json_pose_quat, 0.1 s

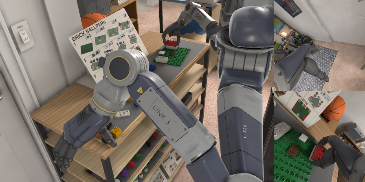R 388 -622 47, 0 -1 -100, 99 -15 0, 57, tips 16 12 124, 24 84 125, 6 84 125, -10 43 56, -22 42 51. L 400 414 295, 0 0 -100, -82 -57 0, 96, tips 15 12 123, 21 -106 124, 4 -106 125, -13 -107 122, -28 -104 102. Base. Camera 144 747 755, 27 -75 -60, -96 -28 -9
{"right": {"position": [0.388, -0.622, 0.047], "rotation": [0.002, 0.759, 0.651, -0.002], "gripper": 0.057, "thumb": [0.016, 0.012, 0.124], "index": [0.024, 0.084, 0.125], "middle": [0.006, 0.084, 0.125], "ring": [-0.010, 0.043, 0.056], "little": [-0.022, 0.042, 0.051]}, "left": {"position": [0.400, 0.414, 0.295], "rotation": [0.000, 0.885, -0.466, 0.003], "gripper": 0.096, "thumb": [0.015, 0.012, 0.123], "index": [0.021, -0.106, 0.124], "middle": [0.004, -0.106, 0.125], "ring": [-0.013, -0.107, 0.122], "little": [-0.028, -0.104, 0.102]}, "base": [0.000, 0.000, 0.000]}

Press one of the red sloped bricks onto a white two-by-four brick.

{"right": {"position": [0.387, -0.620, 0.029], "rotation": [-0.008, 0.759, 0.651, -0.009], "gripper": 0.042, "thumb": [0.021, 0.060, 0.108], "index": [0.022, 0.058, 0.121], "middle": [0.005, 0.058, 0.118], "ring": [-0.010, 0.043, 0.055], "little": [-0.021, 0.041, 0.052]}, "left": {"position": [0.401, 0.412, 0.296], "rotation": [0.000, 0.885, -0.466, 0.001]}}
